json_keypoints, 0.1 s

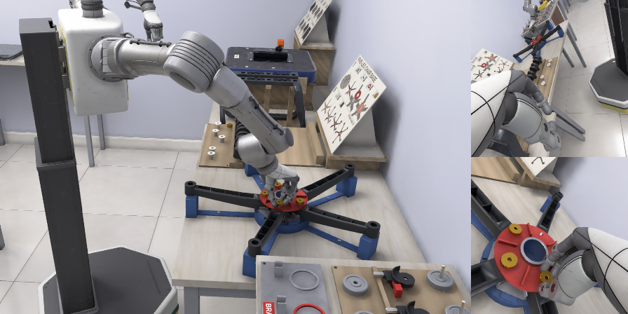R 478 -499 877, 0 -1 -100, 99 10 0, 16, tips 16 33 134, 26 66 136, 6 65 135, -11 47 60. L 365 579 1092, 0 0 -100, -17 99 0, 4, tips 17 -36 122, 19 -66 124, 7 -47 80, -11 -43 71. Base. Camera -117 -1516 1620, 36 81 -46, 92 -38 4
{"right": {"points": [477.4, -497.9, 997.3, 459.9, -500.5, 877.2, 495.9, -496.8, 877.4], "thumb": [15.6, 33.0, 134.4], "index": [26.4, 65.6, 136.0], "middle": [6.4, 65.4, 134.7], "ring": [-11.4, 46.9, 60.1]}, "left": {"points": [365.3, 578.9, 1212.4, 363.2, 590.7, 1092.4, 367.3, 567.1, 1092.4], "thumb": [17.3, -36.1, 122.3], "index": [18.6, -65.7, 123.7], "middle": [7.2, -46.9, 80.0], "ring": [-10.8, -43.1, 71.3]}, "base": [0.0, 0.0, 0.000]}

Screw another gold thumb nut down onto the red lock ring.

{"right": {"points": [477.6, -498.8, 995.8, 467.1, -498.7, 875.7, 488.5, -498.6, 875.8], "thumb": [14.7, 48.3, 130.1], "index": [24.1, 55.5, 132.8], "middle": [6.4, 60.5, 132.8], "ring": [-11.5, 46.3, 60.1]}, "left": {"points": [365.4, 578.9, 1212.5, 363.4, 590.4, 1092.5, 367.5, 567.1, 1092.5], "thumb": [17.1, -36.0, 122.3], "index": [18.3, -65.3, 123.6], "middle": [7.1, -47.0, 80.3], "ring": [-10.8, -43.3, 71.0]}, "base": [0.1, -0.2, 0.000]}
